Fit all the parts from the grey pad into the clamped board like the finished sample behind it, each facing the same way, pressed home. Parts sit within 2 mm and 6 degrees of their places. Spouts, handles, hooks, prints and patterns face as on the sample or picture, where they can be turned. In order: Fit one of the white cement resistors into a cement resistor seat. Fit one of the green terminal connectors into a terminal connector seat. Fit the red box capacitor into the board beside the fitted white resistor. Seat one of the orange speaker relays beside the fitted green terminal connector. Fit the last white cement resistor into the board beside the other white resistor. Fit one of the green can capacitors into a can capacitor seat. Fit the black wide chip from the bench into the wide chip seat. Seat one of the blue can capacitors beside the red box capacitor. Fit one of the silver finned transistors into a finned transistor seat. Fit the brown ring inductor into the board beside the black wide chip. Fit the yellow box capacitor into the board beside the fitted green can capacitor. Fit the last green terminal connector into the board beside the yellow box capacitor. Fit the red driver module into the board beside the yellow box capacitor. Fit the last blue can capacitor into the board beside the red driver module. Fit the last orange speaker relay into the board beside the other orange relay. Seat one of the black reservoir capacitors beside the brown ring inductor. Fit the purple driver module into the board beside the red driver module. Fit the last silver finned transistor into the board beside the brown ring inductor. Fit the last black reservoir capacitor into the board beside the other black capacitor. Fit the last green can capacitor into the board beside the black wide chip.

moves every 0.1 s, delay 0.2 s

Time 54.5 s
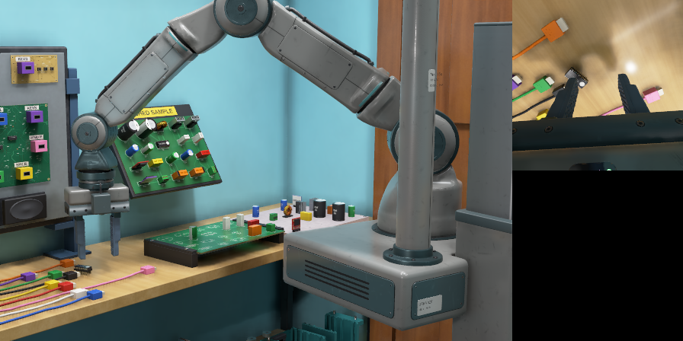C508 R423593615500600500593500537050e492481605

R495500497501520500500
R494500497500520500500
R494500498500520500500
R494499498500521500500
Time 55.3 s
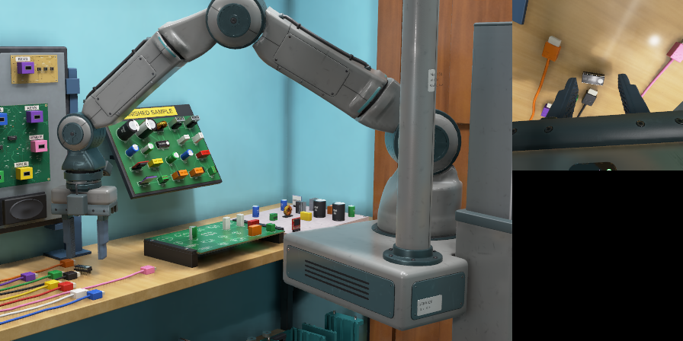C508 R418593613500600500597500476050e489485598

R498505499500508500500
R500505500
R500503500500501501500
hold
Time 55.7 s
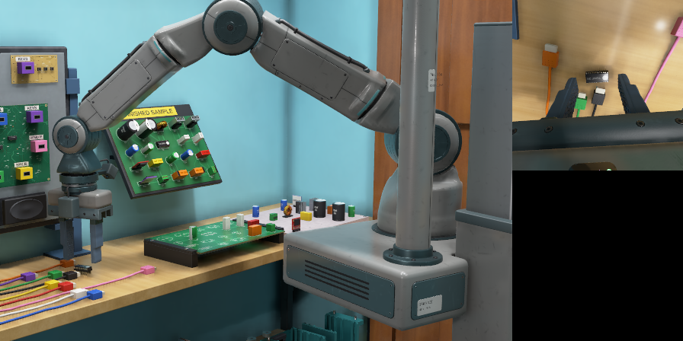C508 R417594612500600500592500460050e488487596

R500499500
hold
hold
R501503500500500500492
R501506501
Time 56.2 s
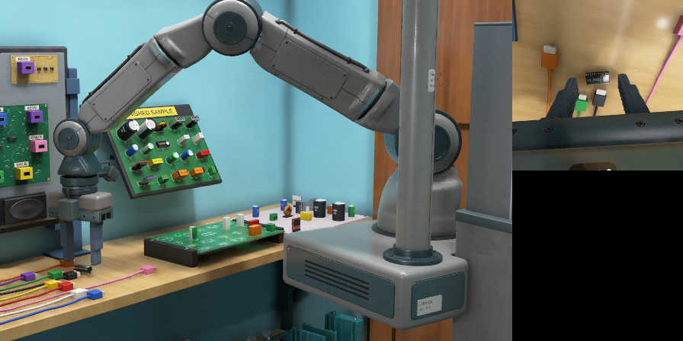C508 R417595612499600500591500459050e488487596

R501508501
R500507501
R500505500
R500503500500501500500
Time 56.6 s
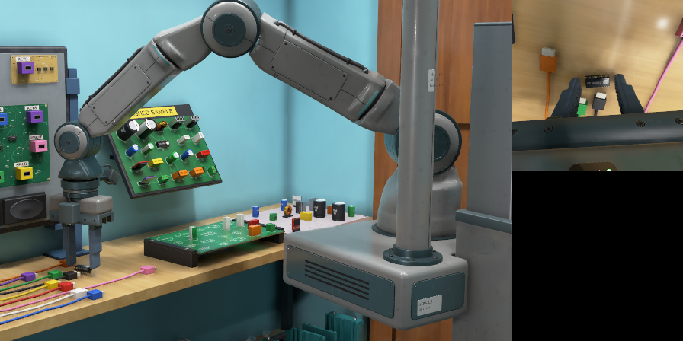C508 R417597612500600500591500459042e487488596

hold
hold
R500500500500500500460
R500500500500500500460
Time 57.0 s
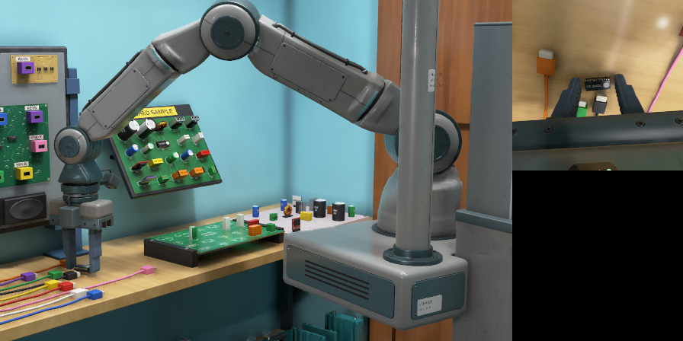C508 R417599612500600500591500458042e487489596

R501500500500500500460
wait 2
R500500500500500500463
R500499500
R500497500
